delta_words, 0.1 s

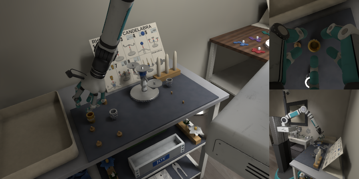R -258 478 585, -51 86 -9, 60 42 68, 50, tips 0 -33 147, 31 -10 146, 20 27 146, -19 27 146, -32 -10 146. Base. Camera 1437, -6 59 81, 99 10 0

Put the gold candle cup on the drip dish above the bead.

R right 1 down 14 near 1 tipaway 1 cw 1 tipright 7 open 1t500499500i500500500m499500500r500500500l500499500 B500500500
